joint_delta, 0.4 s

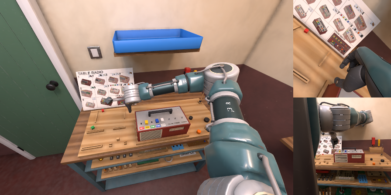R joints 102 53 -114 112 49 -67 87, 577 -191 165, 5 -1 -100, 97 -25 5, 14, tips 15 26 125, 16 67 126, 7 43 74, -10 41 66, -21 39 60. Torso joints 725. Base. Head -31 40. Camera 127 -48 636, 66 -39 -64, -51 -86 0

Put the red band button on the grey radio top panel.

R436341506289515590462501t500500500i500500500m499500499r500500500l500500500 B500500500
